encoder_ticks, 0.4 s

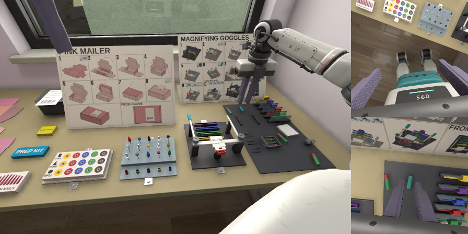R joints 85 76 -74 72 -95 101 -154, 434 -582 51, 0 0 -100, -51 -86 0, 22. L joints 156 11 -104 75 -27 107 -114, 304 27 386, 0 0 -100, 0 -100 0, 128. Torso joints 219. Base. Head -33 40. Camera 141 -47 413, 64 -42 -64, -55 -84 0
3016,2915,1208,2867,971,3194,293,22,3821,2172,865,2901,1737,3268,750,128,219,0,0,2048,1670,2504

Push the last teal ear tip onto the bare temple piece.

2994,2921,1202,2875,974,3164,296,22,3821,2171,865,2900,1737,3269,750,128,219,0,0,2048,1671,2503
